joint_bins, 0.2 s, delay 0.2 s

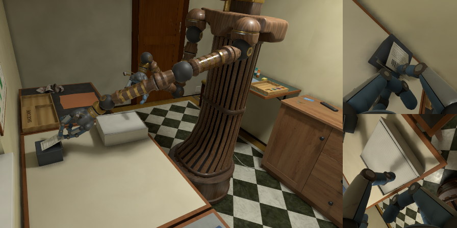R joints -27 13 18 127 11 -110 -166, 638 -73 933, 44 31 -84, -89 6 -45, 75, tips 0 -28 179, -26 0 114, 0 67 179, -140 0 161. L joints 10 82 -122 41 -133 19 78, 1100 113 881, 81 -10 -57, 57 0 82, 0, tips 0 5 175, -26 0 113, 0 -10 179, -139 0 161. Torso joints 334. Base. Camera 1173 1208 1568, -49 -74 -47, -86 51 9

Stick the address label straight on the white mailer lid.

128 128 128 128 128 128 128 99 128 128 128 128 128 128 128 128 128 128 128 128 128 128 128 128 128 128 128 1 128 128 128 128 128 128 128 128 128 128 128 128 128 128 128 128
